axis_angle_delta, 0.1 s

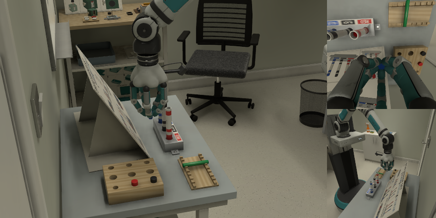R 664 17 166, 0 0 -100, 61 80 0, 13, tips 0 -14 147, 13 -4 147, 8 11 147, -9 12 147, -14 -5 147. Base. Camera 490 1110 714, 11 -89 -44, -99 -11 -3

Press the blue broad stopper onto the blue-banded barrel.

position: -0.3 -5.3 1.1; rotation: -0.82 0.56 -0.12 0.3; gripper: 0.0; thumb: 0.0 0.9 -0.4; index: -1.2 0.4 -0.6; middle: -0.8 -1.0 -0.7; ring: 0.7 -1.0 -0.7; little: 1.2 0.4 -0.7
